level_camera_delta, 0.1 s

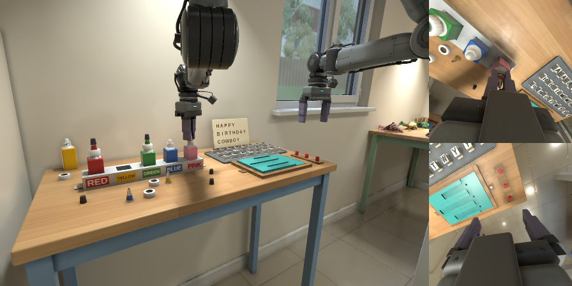R 387 89 839, 0 100 0, 95 0 31, 94. L -89 149 758, 0 100 0, 47 0 88, 16. Base. Camera 269, 0 22 98, 100 -2 0

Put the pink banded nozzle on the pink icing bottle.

R500500500 L500501500500500500529 B500500500
